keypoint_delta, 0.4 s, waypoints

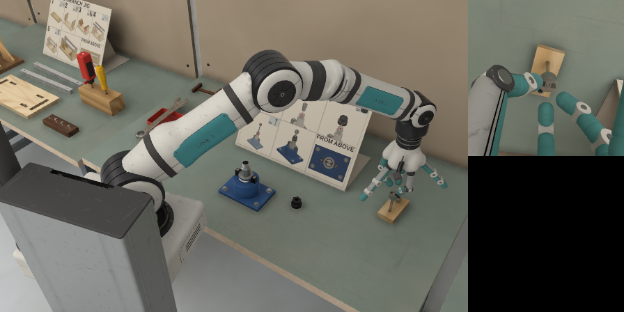R 399 912 931, -1 100 1, -17 -1 99, 23, tips 0 -19 146, 113 -37 129, 12 16 146, -11 16 146, -112 -37 129. Base. Camera 1864, -3 64 76, 100 5 0

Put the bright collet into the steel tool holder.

R526514536501501490498501510t500495500i500500500m503504500r497504500l500500500
